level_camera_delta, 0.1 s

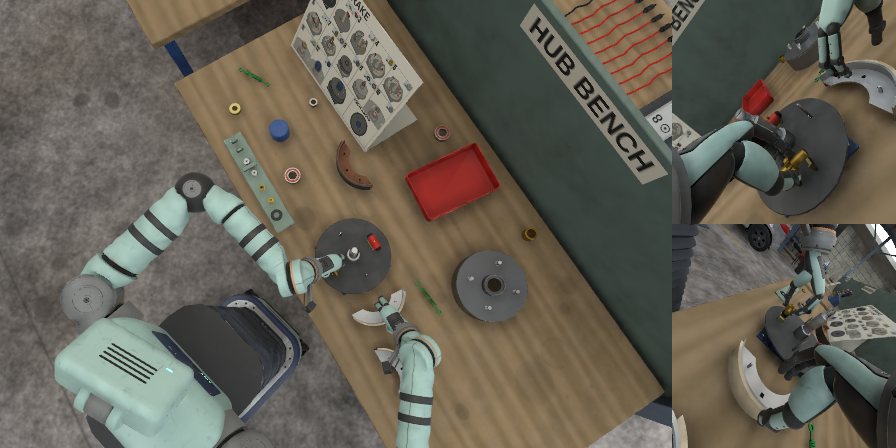R 128 1171 -22, 0 100 0, -44 1 90, 51, tips 13 7 105, 20 70 106, 5 71 105. L -15 1159 106, -1 100 0, -86 -1 -52, 14, tips 13 -26 104, 20 -52 105, 5 -52 105. Base. Camera 1235, 0 98 19, 100 0 0

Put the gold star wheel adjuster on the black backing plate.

R500500500500500500501t500500500i500500500m500501500 L500503500500500499486t501493498i499506498m500503498 B500500500
